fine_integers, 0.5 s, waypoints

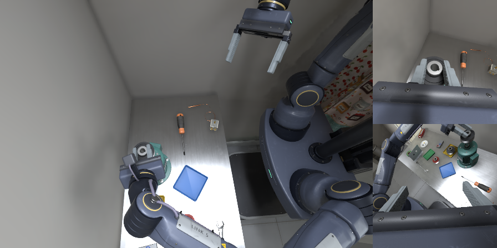R 344 -152 431, 35 66 -67, 68 -67 -29, 110. L 659 1 238, 17 -82 -54, -98 -21 0, 32. Camera 533 198 785, -3 -46 -89, -100 7 0
34370,-15248,43087,-23171,-8078,-8090,11000,65948,105,23757,18100,-14704,9857,3177

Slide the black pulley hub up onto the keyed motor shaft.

34345,-15249,43093,-23169,-8083,-8104,11000,65853,174,22709,18091,-14688,9871,2142
